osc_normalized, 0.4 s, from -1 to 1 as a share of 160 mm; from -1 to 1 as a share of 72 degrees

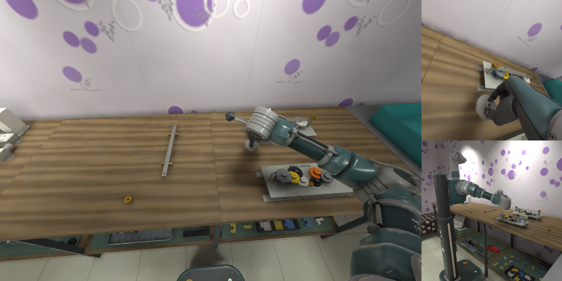R 550 -215 97, 0 1 -100, 86 -51 0, 5, tips 15 32 124, 16 58 126, 6 45 63, -10 42 56, -22 41 51. Base. Camera 132 -10 589, 67 -5 -74, -7 -100 0

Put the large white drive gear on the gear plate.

[-0.293, -0.523, 0.082, -0.004, -0.003, 0.000, 1.00, 0.000, 0.000, 0.000, 0.000, 0.000, 0.000, 0.000, 0.000, 0.000, 0.000, 0.000, 0.000, 0.000, 0.000, 0.000, 0.000, 0.000, 0.000]
